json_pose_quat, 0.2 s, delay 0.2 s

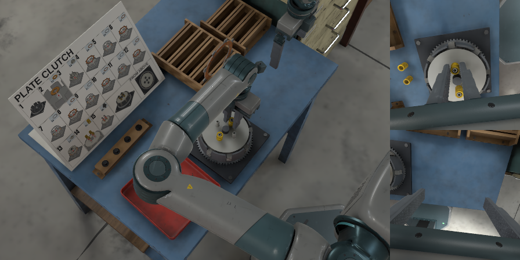R 511 -245 979, 0 0 -100, 0 -100 0, 128. L 521 -4 872, 0 0 -100, -100 -1 0, 21. Camera 191 574 2140, 28 -34 -90, -77 -63 0
{"right": {"position": [0.511, -0.245, 0.979], "rotation": [0.000, -1.000, 0.000, 0.001], "gripper": 0.128}, "left": {"position": [0.521, -0.004, 0.872], "rotation": [0.001, -0.711, 0.704, 0.001], "gripper": 0.021}}

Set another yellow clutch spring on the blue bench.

{"right": {"rotation": [0.000, -1.000, 0.000, 0.000]}, "left": {"position": [0.522, -0.005, 0.887], "rotation": [0.001, -0.710, 0.704, 0.002], "gripper": 0.011}}
